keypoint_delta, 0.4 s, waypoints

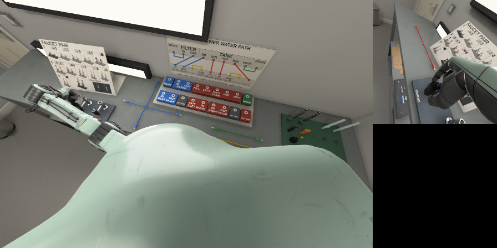R -685 651 416, 0 100 0, -50 0 87, 23, tips 14 27 148, 25 86 150, 8 53 87, -13 49 78. Base. Camera 1641, 0 91 41, 100 0 0

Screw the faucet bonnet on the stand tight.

R500500500490500518510500483t485514500i514486500m500500499r500500499 B500500500
